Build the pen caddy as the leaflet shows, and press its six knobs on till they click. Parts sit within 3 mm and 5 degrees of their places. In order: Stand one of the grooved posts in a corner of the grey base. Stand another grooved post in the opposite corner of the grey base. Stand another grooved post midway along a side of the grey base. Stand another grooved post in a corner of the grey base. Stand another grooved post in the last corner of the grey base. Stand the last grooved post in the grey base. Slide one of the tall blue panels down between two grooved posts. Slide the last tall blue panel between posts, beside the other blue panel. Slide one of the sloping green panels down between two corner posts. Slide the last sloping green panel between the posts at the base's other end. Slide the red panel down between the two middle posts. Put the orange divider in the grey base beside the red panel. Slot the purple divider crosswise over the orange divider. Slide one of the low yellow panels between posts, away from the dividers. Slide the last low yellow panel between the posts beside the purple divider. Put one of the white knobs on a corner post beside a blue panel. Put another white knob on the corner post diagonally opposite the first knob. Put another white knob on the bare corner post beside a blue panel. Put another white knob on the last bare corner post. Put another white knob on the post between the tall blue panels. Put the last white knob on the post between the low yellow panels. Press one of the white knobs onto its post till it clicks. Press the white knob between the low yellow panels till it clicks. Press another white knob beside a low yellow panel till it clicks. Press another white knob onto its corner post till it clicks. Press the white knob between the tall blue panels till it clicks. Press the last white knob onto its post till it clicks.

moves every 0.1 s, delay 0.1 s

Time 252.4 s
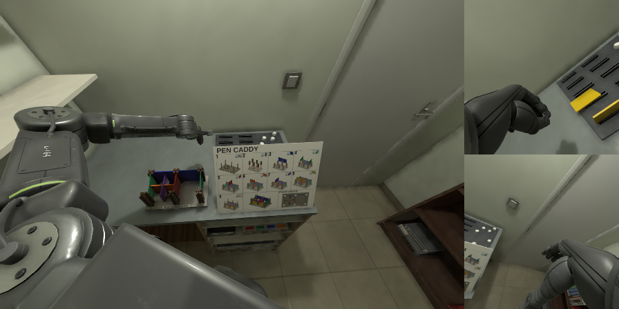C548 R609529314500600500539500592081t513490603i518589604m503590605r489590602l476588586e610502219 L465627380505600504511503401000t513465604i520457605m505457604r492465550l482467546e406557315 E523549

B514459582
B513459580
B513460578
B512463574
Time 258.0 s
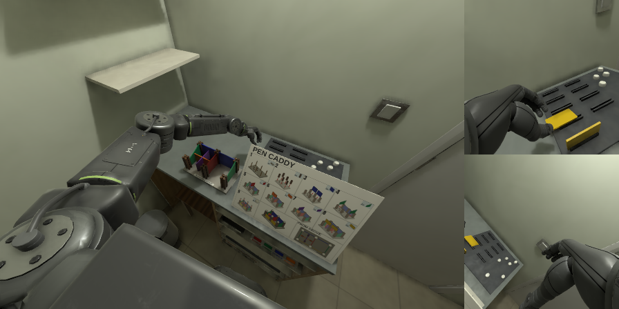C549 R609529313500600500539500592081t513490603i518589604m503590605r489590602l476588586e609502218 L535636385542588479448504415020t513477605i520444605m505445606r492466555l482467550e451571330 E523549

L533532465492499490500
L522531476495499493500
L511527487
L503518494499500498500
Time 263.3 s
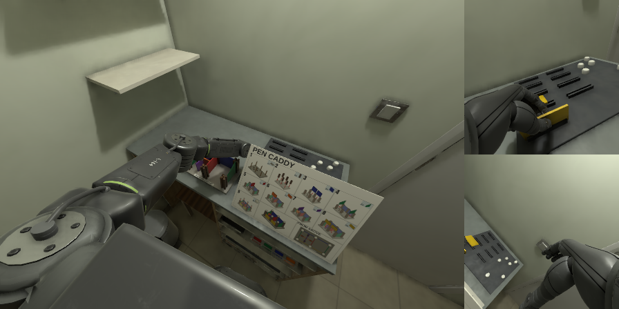C549 R609529313500600500539500592081t513490603i518589604m503590605r489590602l476588586e609502218 L546658373543587476447503415003t513468605i520452605m505454606r491466555l482467550e462584325 E523549

Lt500497499m500503499
L499496498t500492498i499502499m499506498r500500499l500500499
L500488499t501486496i498503498m499508497r500500498l500500498
L500476499t502483494i498505497m499508496
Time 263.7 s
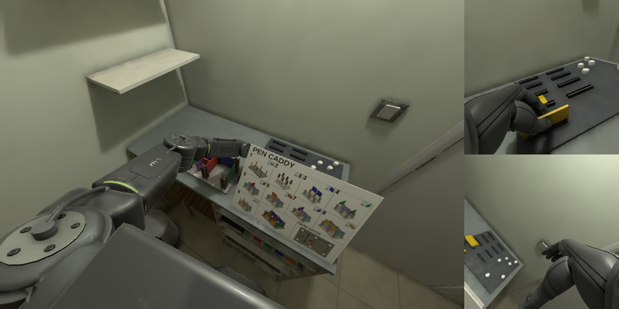C549 R609529313500600500539500592081t513490603i518589604m503590605r489590602l476588586e609502218 L546658373543587476447503415001t513468605i520455606m505455606r491466555l482467550e462584325 E523549

L499460498m500509495r500500497l501500498
L499446498i499507497l501499498e491448517
L497437498t501485494r500500498
L495434501500500500500r500500498l500500498
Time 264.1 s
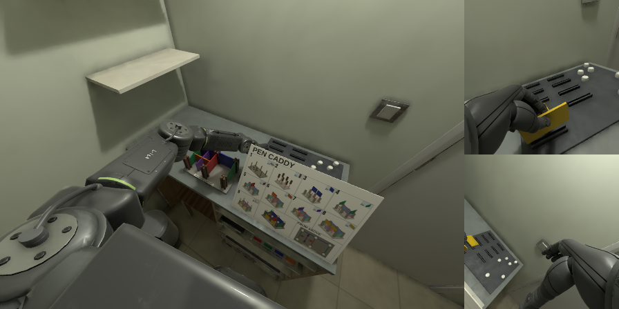C549 R609529313500600500539500592081t513490603i518589604m503590605r489590602l476588586e609502218 L546648374543587476447503415000t514466605i520454605m506455606r492466552l482467547e460574329 E523549

L490439512
L483449522501500499500r500500498l500500498
L472462525
L461474518502500499500r500499498l500499498
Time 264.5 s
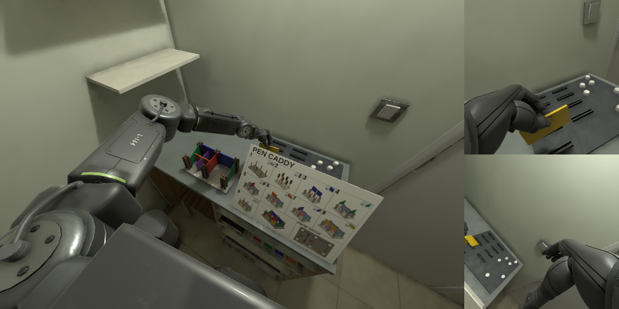C549 R609529313500600500539500592081t513490603i518589604m503590605r489590602l476588586e609502218 L544628377543587477447503415000t514467605i520454605m507456606r492467550l482467545e454560332 E523549

L451485500502500499500e454490495
L445491482503500498500e446481492
L441496468
L439498461r500499499l500499499e436488480
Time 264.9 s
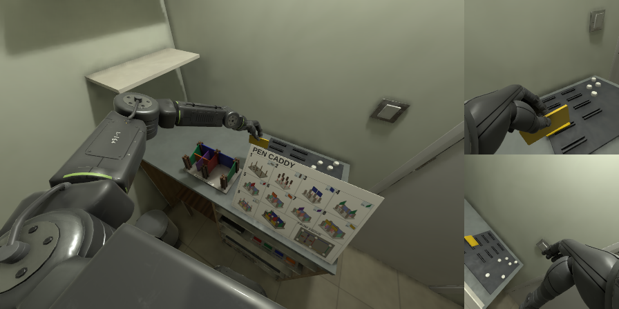C549 R609529313500600500539500592081t513490603i518589604m503590605r489590602l476588586e609502218 L530622380544587479447506415000t514467605i520454605m507456606r492466549l482466544e440557330 E523549

L439500458501501499500
L439501458501501499500
L439501458
L439501458501500499500r500499499
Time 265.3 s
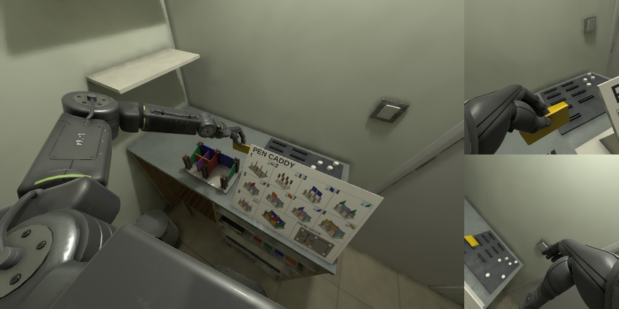C549 R609529313500600500539500592081t513490603i518589604m503590605r489590602l476588586e609502218 L510622369545587481447509415000t514467605i520454605m507456606r492465548l482465543e419554323 E523549

L440500457501500499500
L442502458
L451508464500501499500
L463516473500501499500
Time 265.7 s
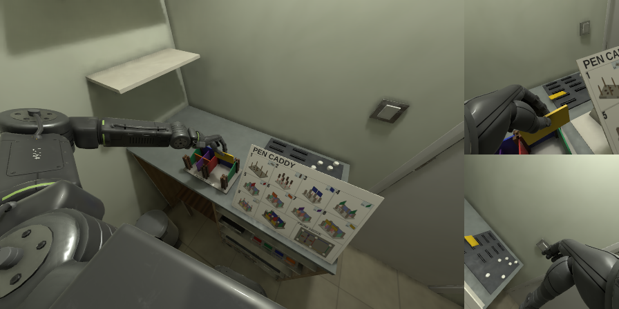C549 R609529313500600500539500592081t513490603i518589604m503590605r489590602l476588586e610502218 L490622356546587483448511415000t514467605i520454605m507456606r492464547l482465543e400555308 E523549

L478521483
L490522492
L497516496
hold
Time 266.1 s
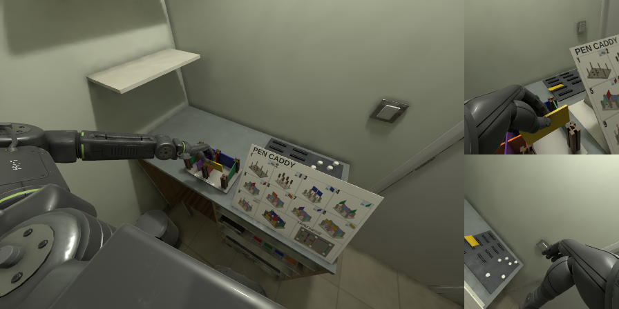C548 R609529314500600500539500592081t513490603i518589604m503590605r489590602l476588586e610502219 L481627350547586483447512416000t514467605i520454605m507456606r492464547l482465543e394557302 E523549

hold
hold
hold
hold
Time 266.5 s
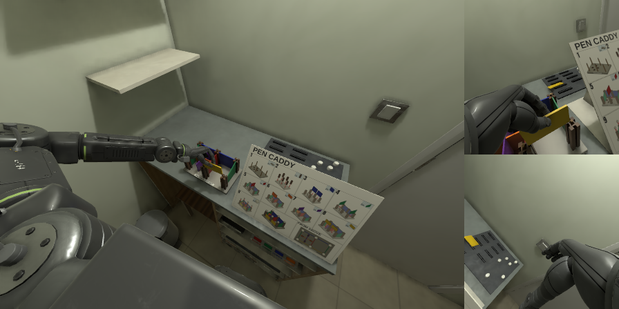C549 R609529314500600500539500592081t513490603i518589604m503590605r489590602l476588586e610502218 L481630350547586482447512416000t514467605i520454605m507456606r492464547l482465543e394557302 E523549

hold
hold
L501500500i499506498
hold
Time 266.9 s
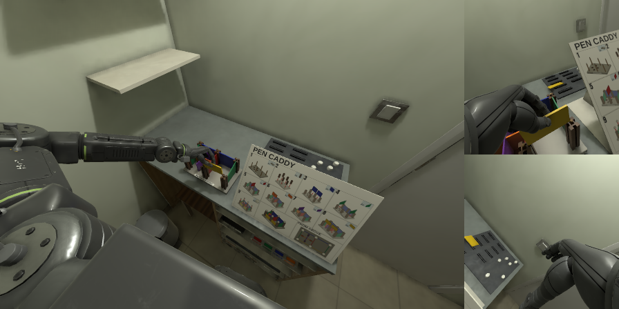C549 R609529314500600500539500592081t513490603i518589604m503590605r489590602l476588586e610502219 L481630350547586482447511416000t514467605i520454605m507456606r492464547l482465543e394557302 E523549

L501500499
hold
hold
hold
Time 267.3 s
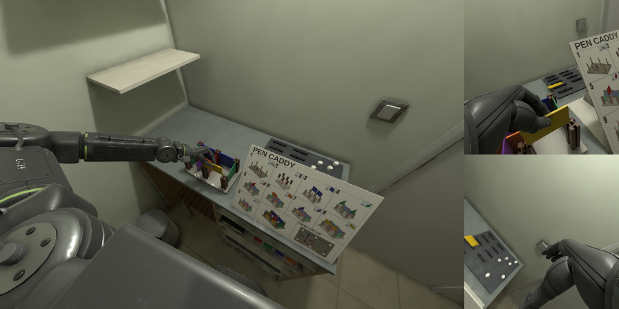C549 R609529314500600500539500592081t513490603i518589604m503590605r489590602l476588586e610502219 L481630350547586482447511416000t514467605i520454605m507456606r492464547l482465543e395557302 E523549

L501499499501501503500
L502499500502502505500
L502499500503503506500
L502499500503502506500
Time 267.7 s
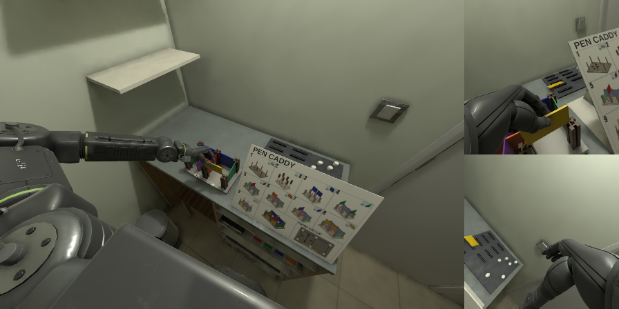C549 R609529314500600500539500592081t513490603i518589604m503590605r489590602l476588586e610502219 L481630350545588483446511416000t514467605i520454605m507456606r492464547l482465543e395557302 E523549

L502499499502502505500
hold
L501502499500501502500
L500504499
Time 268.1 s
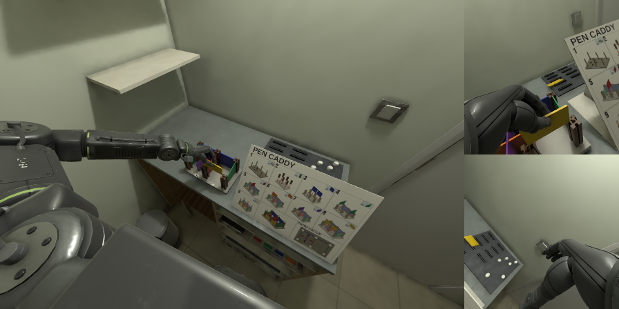C549 R609529314500600500539500592081t513490603i518589604m503590605r489590602l476588586e610502219 L481630350539591484444510418000t514467605i520454605m507456606r492464547l482465543e395557303 E523549

L500506499
L500506498
L502505497
L503503497
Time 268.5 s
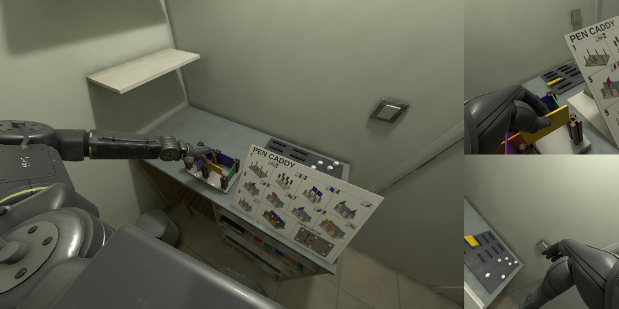C549 R609529314500600500539500592081t513490603i518589604m503590605r489590602l476588586e610502218 L481632350538591483443509418000t514467605i520454605m507456606r492464547l482465543e396558304 E523549

L501503497498501497500e502503502
L498504499497500494500
L497503501
hold
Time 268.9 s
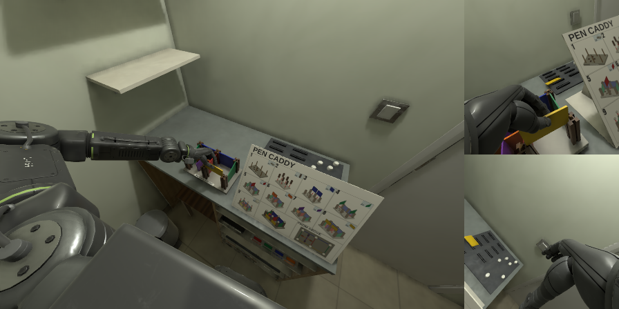C549 R609529314500600500539500592081t513490603i518589604m503590605r489590602l476588586e610502219 L482633350540590481443509418000t514467605i520454605m507456606r492464547l482465543e396558304 E523549

hold
hold
hold
hold
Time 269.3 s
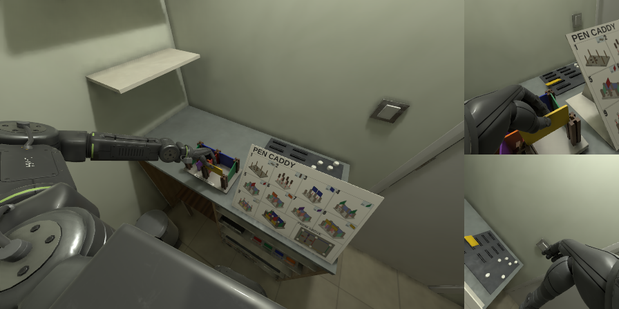C549 R609529314500600500539500592081t513490603i518589604m503590605r489590602l476588586e610502219 L481633350543588481444510418000t514467605i520454605m507456606r492464547l482465543e396558304 E523549

hold
L500500499
L500500498
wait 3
L499509498500501499500
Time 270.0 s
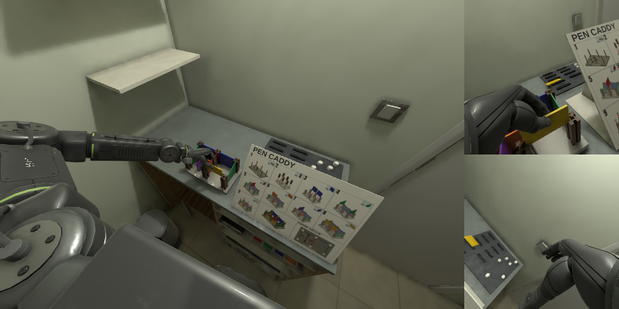C549 R609529314500600500539500592081t513490603i518589604m503590605r489590602l476588586e610502219 L481634350543588481444510418000t514467605i520454605m507456606r492464547l482465543e396558304 E523549

L498518498
L498522499502500501500e506510506
L500520498503500503500e505510505
L501516498505500505500e502514500
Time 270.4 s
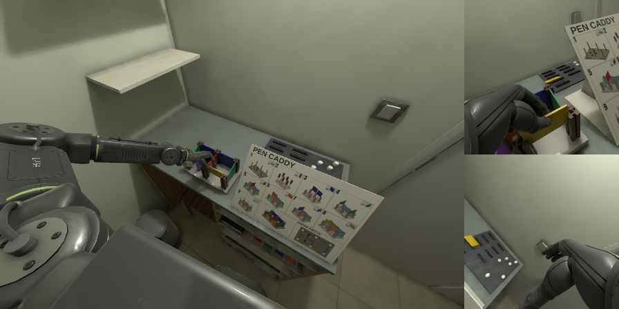C549 R609529314500600500539500592081t513490603i518589604m503590605r489590602l476588586e610502219 L481639350543588481443510418000t514467605i520454605m507456606r492464547l482465543e397560305 E523549

L502513496507499509500e499522494
L502512497510498514500e498524492
L501511498512497517500
L501511498514497519500
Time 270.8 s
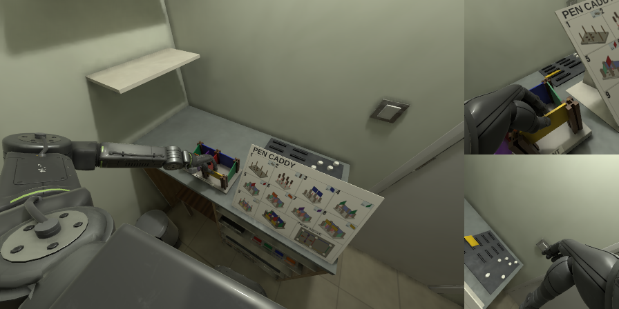C549 R609529314500600500539500592081t513490603i518589604m503590605r489590602l476588586e610502218 L481644350533594488442510419000t514466605i520454606m507455606r492464547l482465543e398566304 E523549

L502510498515497519500
L502511498515497519500
L502513499512497516500
L501515499509498512500
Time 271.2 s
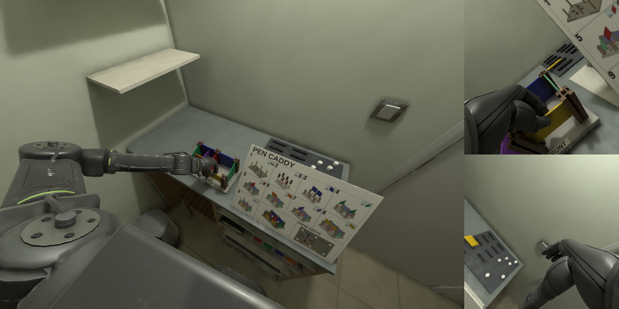C548 R609529314500600500539500592081t513490603i518589604m503590605r489590602l476588586e609502219 L481648350513599504443510419000t514466605i521454606m507455606r492464547l482465543e399572304 E523549

L500516499506499507500
L499517499
L499512499
L499507499
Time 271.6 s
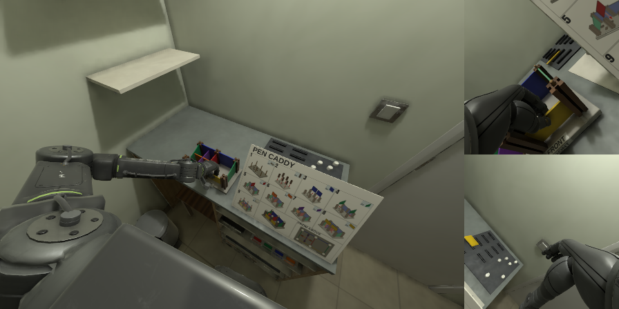C548 R609529314500600500539500592081t513490603i518589604m503590605r489590602l476588586e609502219 L481653350504599511443511419000t514466605i521454606m507455606r492464547l482465543e402576306 E523549

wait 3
Lt500488496i499506498m498509496
L500499499t500495498i499502499m499504498
Lt500501500i500499500m500499500
Lt500501500
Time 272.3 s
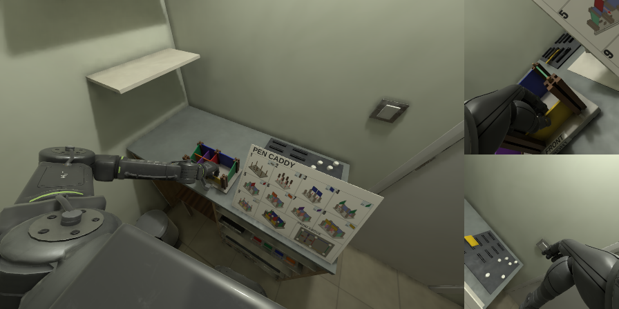C548 R609529314500600500539500592081t513490603i518589604m503590605r489590602l476588586e609502219 L481654350504599511443511419000t514467605i521454605m507455606r492464547l482465543e402577306 E523549

Lt500501500i500498500m500498500
L500498499t500502500i500497500m500498500
L500489499t500504500i500495500m500495500
L500478499t499506500i500494500m499493499r500500501l500501501
L501466499500502501500i500497500m499495499r500502505l501502505
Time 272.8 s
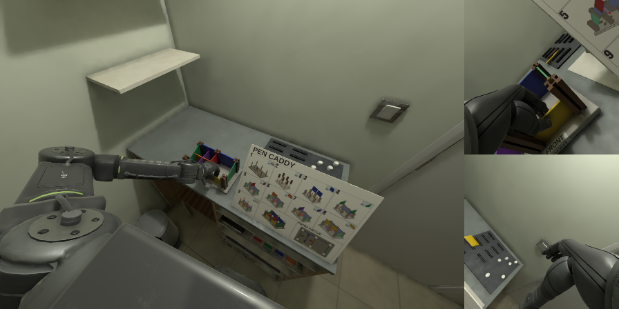C549 R609529314500600500539500592081t513490603i518589604m503590605r489590602l476588586e609502219 L481654350504599511443511419006t514470605i521450606m507452606r492464547l482465543e402577306 E523549

L502460500499505502500m499497499r500501504l500501503
L504465502499510504500i499500500m499500500r500502504l501502504
L506475504498515506500r500501504l500500504
L508484506498520507500r500501504
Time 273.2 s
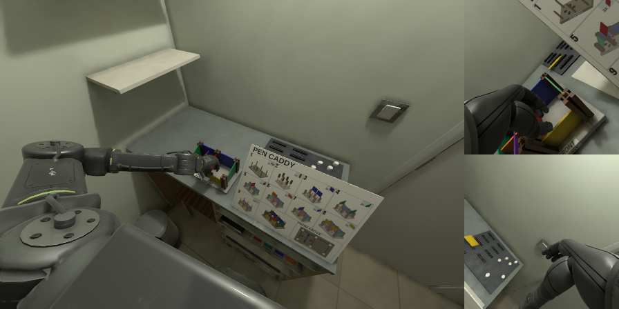C549 R609529314500600500539500592081t513490603i518589604m503590605r489590602l476588586e610502219 L482642351503599510439510421015t513474605i520447605m506447605r492466551l482467546e400572306 E523549

L509490507497522507500r500500503
L510492507497523507500l500500501
L510493507497523508500
L510493507498523508500
